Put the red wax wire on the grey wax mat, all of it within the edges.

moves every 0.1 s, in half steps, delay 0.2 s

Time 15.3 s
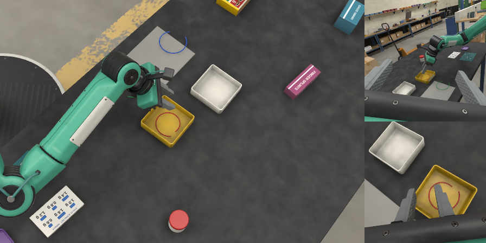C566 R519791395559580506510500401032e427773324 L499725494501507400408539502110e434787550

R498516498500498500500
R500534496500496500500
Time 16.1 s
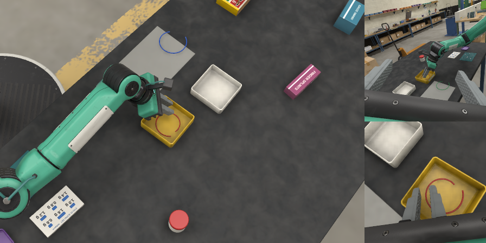C566 R520804394559580508513500401016e423776324 L499725494501508400408539502110e434787550

R498518500
R498514500
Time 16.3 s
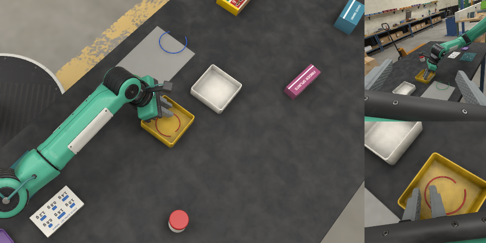C566 R520807394559580508513500401016e423777324 L499725494501508400408539502110e434787550

hold
R498504500
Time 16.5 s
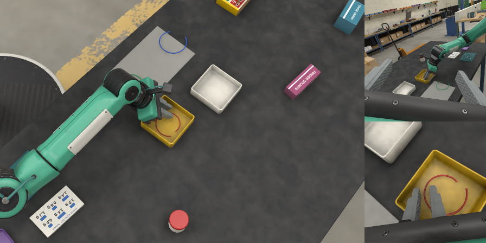C566 R520808394559580508513500401016e422778325 L499725494501508400408539502110e434787550

hold
hold
R498504500500500500496
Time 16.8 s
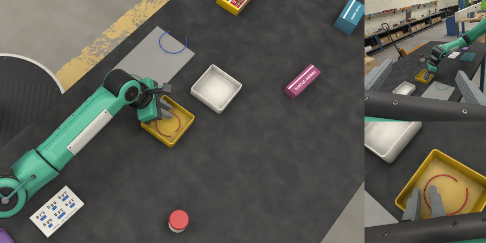C566 R520809394559580508513500401016e422778325 L499725494501507400408539502110e434787550

hold
hold
R498504500500500502497
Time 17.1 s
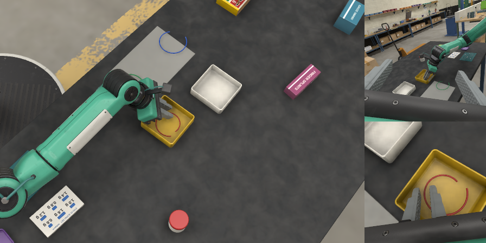C566 R520809394560580508513500401012e422778325 L499725494501507400408539502110e434787550

hold
R498504500500500502497
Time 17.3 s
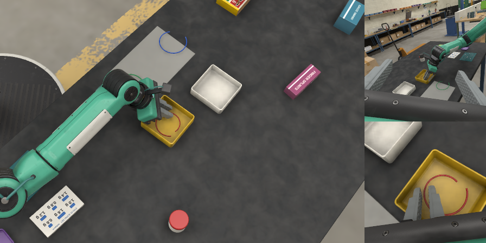C566 R520809394560580508513500401010e422778325 L499725494501507400408539502110e434787550

hold
R498504500500500500497
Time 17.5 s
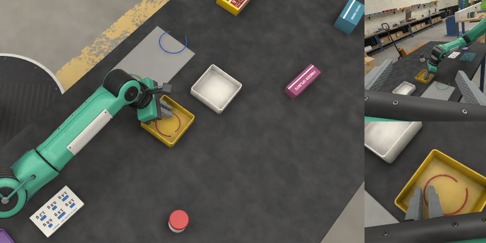C566 R520809394559580508513500401004e422778325 L499725494501507400408539502110e434787550

hold
hold
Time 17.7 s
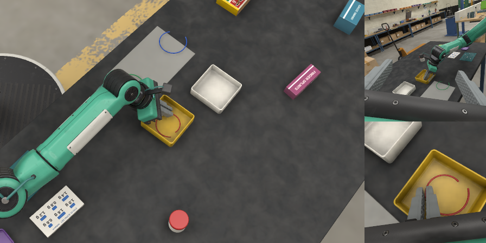C566 R520809394560580508513500401001e422778325 L499725494501507400408539502110e434787550

R496492500
R496472498
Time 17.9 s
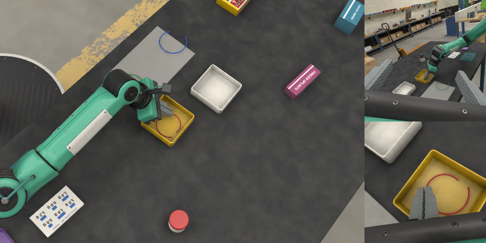C566 R520809394560580508513500401001e422778325 L499725494501507400408539502110e434787550

R498444498500500500506
R496424496
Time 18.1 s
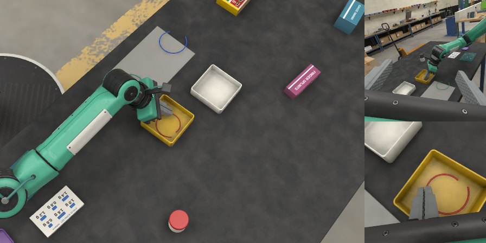C566 R520807394559580508513500401001e422777324 L499725494501507400408539502110e434787550

R494414498
R492412502
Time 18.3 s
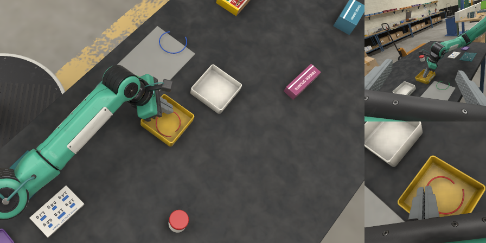C566 R519799394559580508513500401002e424775323 L499725494501507400408539502110e434787550

R492420508e530470500
R491434515
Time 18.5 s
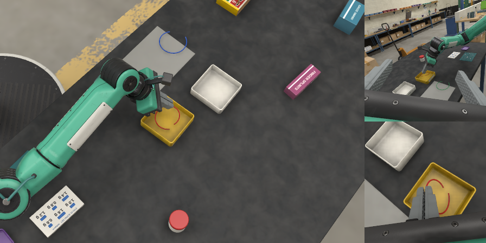C566 R519792394560580508513500401002e425774323 L499725494501507400408539502110e434787550

R493456512
R494478508
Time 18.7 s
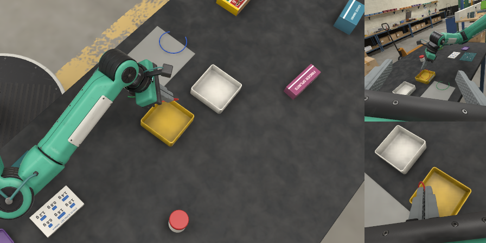C566 R518783395559580508513500401002e429769323 L499725494501507400408539502110e434787550

hold
hold
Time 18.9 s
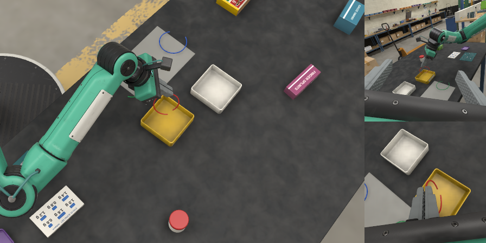C566 R518781396559580508514500401002e430769323 L499725494501507400408539502110e434787550

hold
hold
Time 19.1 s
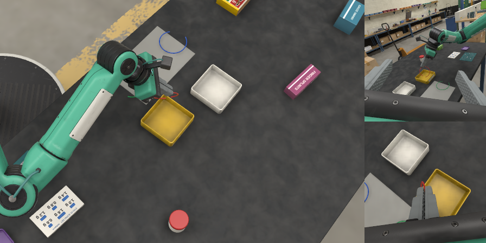C566 R518780396559580508514500401002e430769323 L499725494501507400408539502110e434787550

hold
hold
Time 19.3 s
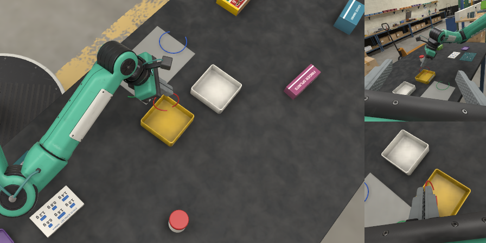C566 R518780396559580508514500401002e430769323 L499725494501507400408539502110e434787550

R493488520500496500500
R487482545500494500500
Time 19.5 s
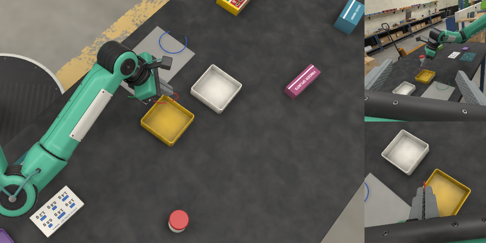C566 R518781396559580508513500401002e430769323 L499725494501507400408539502110e434787550

R484498565500490500500
R482522575500488500500
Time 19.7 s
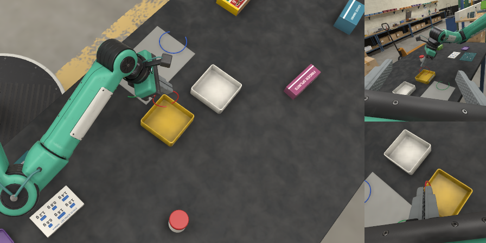C566 R517779400559580509516500401002e433769326 L499725494501508400408539502110e434787550

R482544573500486500500
R480556569500484500500
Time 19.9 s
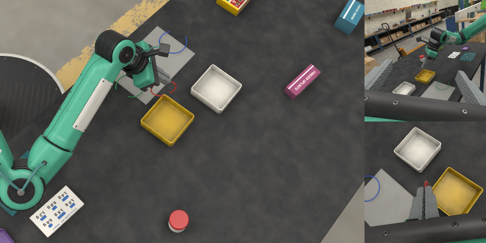C566 R515781408559580512520500402002e435771329 L499725494501507400408539502110e434787550

R478548569500486500500
R474530572500488500500
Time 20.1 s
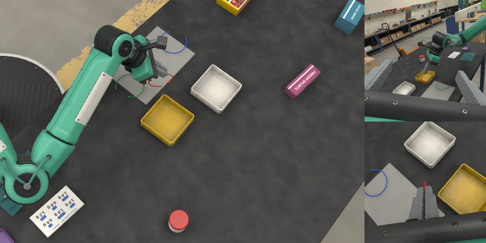C566 R514785414558580514524500403002e435772331 L499725494501507400408539502110e434787550

R474520572
R476518568500496500500
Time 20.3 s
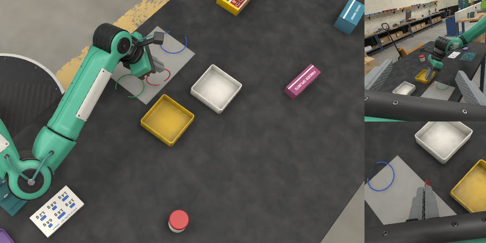C566 R511791423557580517530500404002e436777337 L499725494501508400408539502110e434787550

R478520561
R479524555
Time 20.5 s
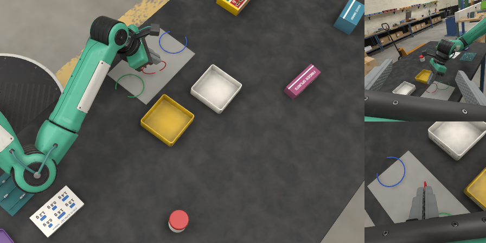C566 R509793430557580518531499405002e437779342 L499725494501507400408539502110e434787550

R483530545
R486534535
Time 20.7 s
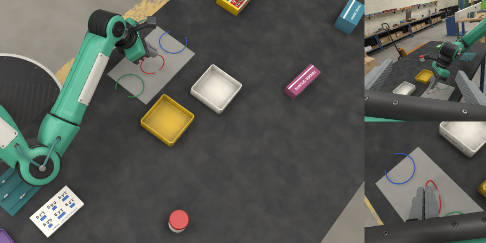C566 R507795436557580518531500405002e438781346 L499725494501507400408539502110e434787550

R489534525
R493534516
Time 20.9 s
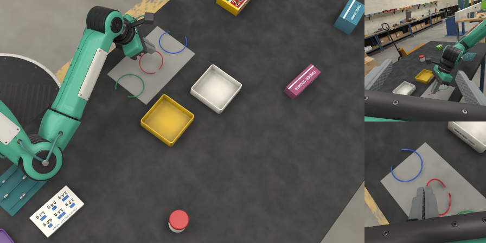C566 R506798439557580518531499405002e438782348 L499725494501507400408539502110e434787550

R495532510
R494528506
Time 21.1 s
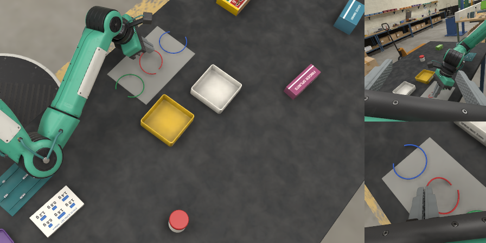C566 R505802442557580518531499405002e437784350 L499725494501507400408539502110e434787550

R496522502
R498518500
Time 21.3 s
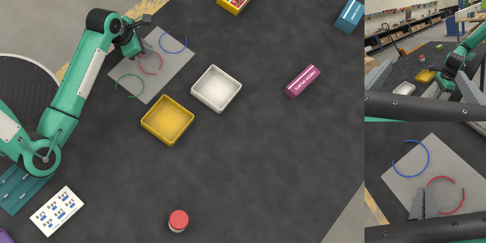C566 R504806443557580518531500405002e436786351 L499725494501507400408539502110e434787550

hold
hold
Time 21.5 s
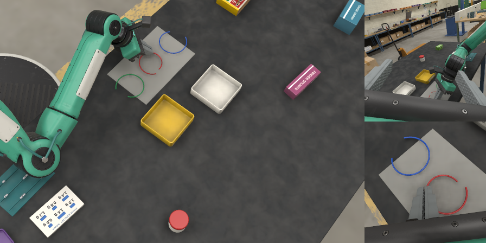C566 R504808443557580518531499405002e435786351 L499725494501507400408539502110e434787550

hold
R498498500500500500518
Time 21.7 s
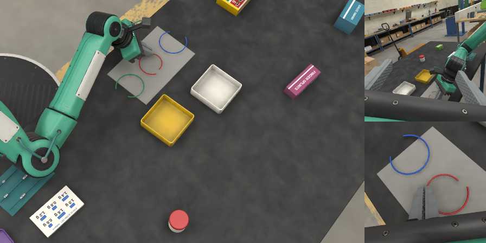C566 R504809443557580518531500405002e435787351 L499725494501507400408539502110e434787550

hold
hold
hold
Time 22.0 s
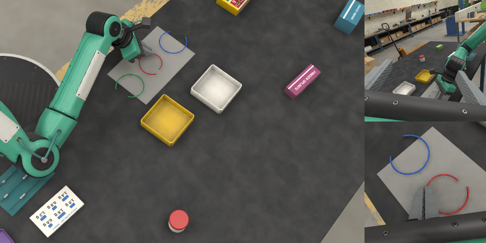C566 R504809443557580518531499405016e435787351 L499725494501507400408539502110e434787550

R498488498
R496470498
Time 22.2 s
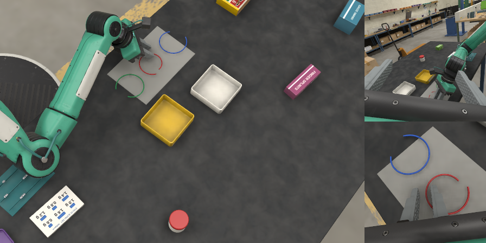C566 R504809443557580518531499405020e435787351 L499725494501507400408539502110e434787550

R490446497500500500540
R482426493
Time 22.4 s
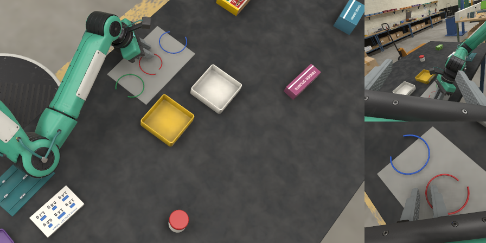C566 R504807443557580518531500405020e436786351 L499725494501507400408539502110e434787550

R469418490500500500540
R459422486500500500540
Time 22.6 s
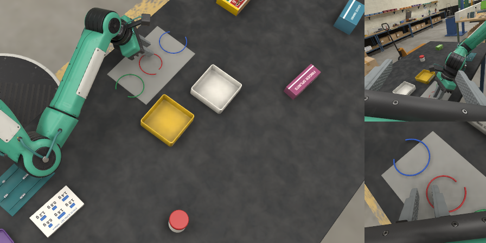C566 R504803443557580518531500405034e437785351 L499725494501507400408539502110e434787550

R455434485500500500536e513478485
R457452486e517468477
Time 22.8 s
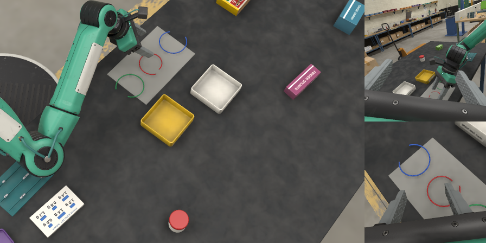C566 R501794442557580518531500405074e439783351 L499725494501507400408539502110e434787550

R469470490e517468479
R486486493e509484487
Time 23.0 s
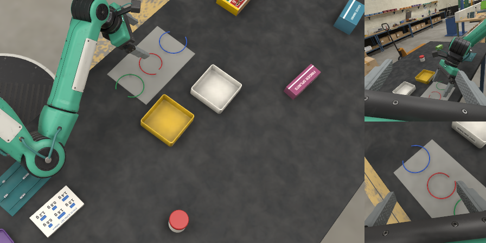C566 R495786440557580518531500405110e441779348 L499725494501507400408539502110e434787550

Re504496496
R498500500
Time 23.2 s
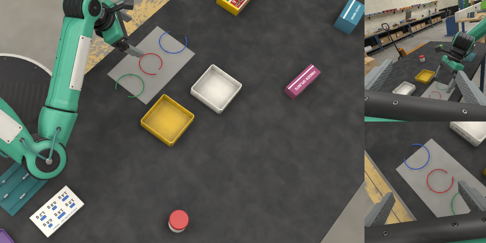C566 R493784439557580518531499405110e442777347 L499725494501507400408539502110e434787550

hold
hold
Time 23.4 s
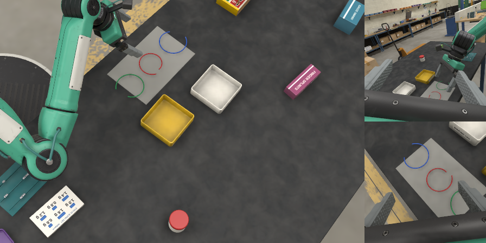C566 R492783439557580518531500405110e442777346 L499725494501507400408539502110e434787550

hold
hold
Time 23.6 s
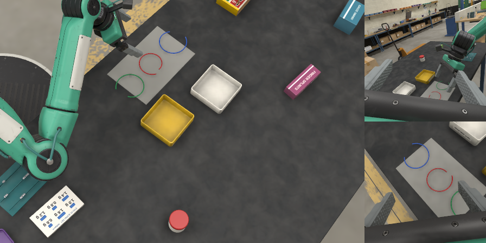C566 R492784439557580518531499405110e442777347 L499725494501507400408539502110e434787550

hold
hold
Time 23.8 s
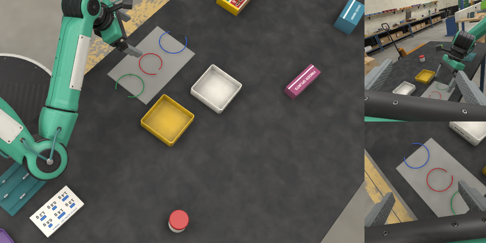C566 R492784439557580518531499405110e442777347 L499725494501507400408539502110e434787550

hold
hold
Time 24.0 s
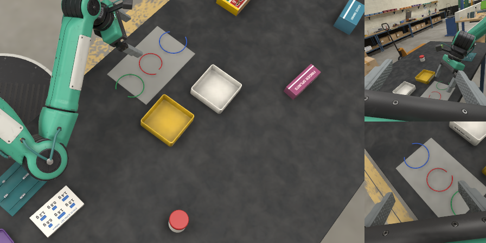C566 R492784439556581518531499405110e442777347 L499725494501507400408539502110e434787550

hold
hold
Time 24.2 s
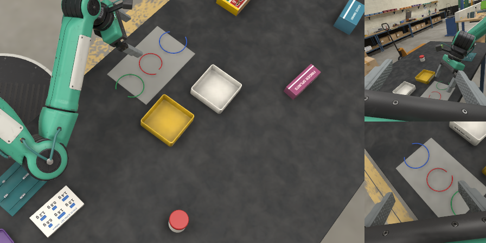C566 R492784439556581518531499405110e442777347 L499725494501507400408539502110e434787550

done
